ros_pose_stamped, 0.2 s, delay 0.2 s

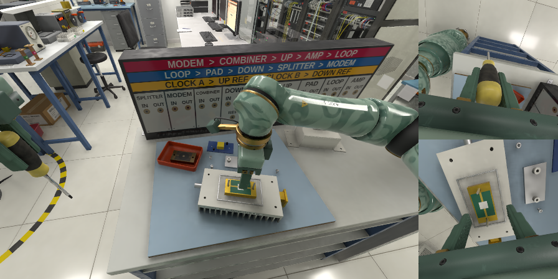R 403 -129 124, 0 0 -100, 97 -26 0, 61. L 394 291 265, 0 0 -100, 100 4 0, 29. Base. Head -7 44. Camera 161 -10 492, 71 -9 -70, -12 -99 0
right_pose: {position: {x: 0.4035, y: -0.1295, z: 0.1239}, orientation: {x: -0.794, y: -0.608, z: 0.002, w: 0.000}}
right_gripper: {position: 0.0612}
left_pose: {position: {x: 0.3937, y: 0.2908, z: 0.2645}, orientation: {x: -0.694, y: -0.720, z: 0.002, w: 0.001}}
left_gripper: {position: 0.0287}
base: {forward: 0.0000, left: 0.0000, turn_left: 0.000}
head: {pan: -0.124, tilt: 0.770}

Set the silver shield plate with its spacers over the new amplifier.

right_pose: {position: {x: 0.4733, y: -0.1463, z: 0.1114}, orientation: {x: -0.794, y: -0.608, z: 0.001, w: 0.005}}
left_pose: {position: {x: 0.3938, y: 0.2905, z: 0.2648}, orientation: {x: -0.694, y: -0.720, z: 0.002, w: 0.001}}
left_gripper: {position: 0.0000}
base: {forward: 0.0000, left: -0.0002, turn_left: 0.000}
